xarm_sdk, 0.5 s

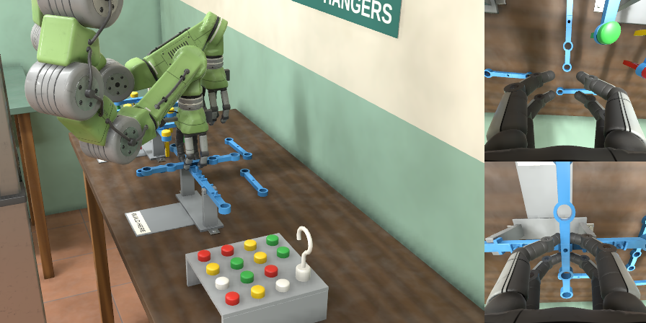R 337 24 938, -1 1 -100, -1 100 1, 6, tips 19 -11 144, 18 11 145, -18 11 145, -18 -11 145. L 479 253 962, 0 0 -100, -4 100 0, 32, tips 18 24 146, 18 -24 146, -18 -24 146, -18 24 146. Base. Camera -82 -1333 1584, 34 84 -41, 93 -38 0
right.set_servo_cartesian([337.4, 23.7, 938.0, 179.4, -0.6, -179.4])
right.set_gripper_position(41)
right.move_thumb(18.6, -10.8, 144.2)
right.move_index(18.4, 11.3, 144.8)
right.move_middle(-18.4, 11.3, 144.8)
right.move_ring(-18.4, -10.9, 144.8)
left.set_servo_cartesian([478.9, 252.8, 961.8, 179.9, 0.1, -177.4])
left.set_gripper_position(216)
left.move_thumb(18.4, 24.2, 146.4)
left.move_index(18.4, -23.8, 146.3)
left.move_middle(-18.4, -23.8, 146.3)
left.move_ring(-18.4, 23.8, 146.2)
base.move(0.0, 0.0, 0.0)

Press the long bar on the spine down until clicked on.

right.set_servo_cartesian([336.6, 22.0, 937.0, 180.2, -1.6, -179.4])
right.set_gripper_position(0)
right.move_thumb(18.7, 22.0, 122.2)
right.move_index(18.4, -33.8, 109.6)
right.move_middle(-18.4, -34.8, 109.6)
right.move_ring(-18.4, 35.0, 108.6)
left.set_servo_cartesian([478.8, 255.3, 941.9, 180.0, -0.1, -177.6])
left.set_gripper_position(266)
left.move_thumb(18.4, 28.2, 146.4)
left.move_index(18.4, -27.8, 146.3)
left.move_middle(-18.4, -27.8, 146.3)
left.move_ring(-18.4, 27.8, 146.2)
base.move(0.1, 0.1, 0.0)
